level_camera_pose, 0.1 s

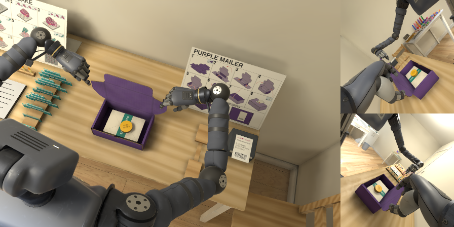R 84 1039 538, -40 91 10, -92 -40 -2, 29, tips 15 16 124, 15 77 125, 6 43 74, -10 40 66, -22 39 60. L -265 1039 647, 38 91 -15, -75 40 53, 29, tips 15 -16 124, 15 -77 125, 6 -43 74, -10 -40 66, -22 -39 60. Base. Camera 1265, 8 89 44, 100 -9 0
R521760384460591510408460498029t500500500i500500500m500500500r500500500l500500500 L434760412538591485425540553029t500500500i500500500m500500500r500500500l500500500 B500500500

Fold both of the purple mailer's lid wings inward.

R520758391454588504414456472029m500500499l501500499 L438758416540589477445544571029
